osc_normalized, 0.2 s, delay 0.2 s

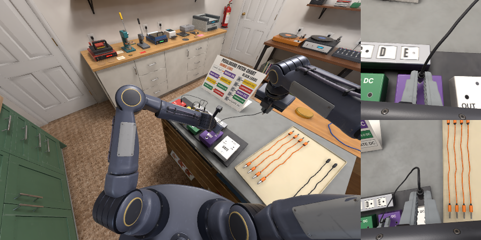R 470 -320 311, 28 -30 -91, -74 -67 0, 10. L 515 -160 105, 49 -49 -72, -71 -71 0, 9. Base. Camera 50 8 687, 64 8 -77, 12 -99 0

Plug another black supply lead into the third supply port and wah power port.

[0.000, 0.000, 0.000, 0.000, 0.000, 0.000, 1.00, -0.001, 0.000, -0.031, 0.000, 0.000, 0.000, 0.99, 0.000, 0.000, 0.000]
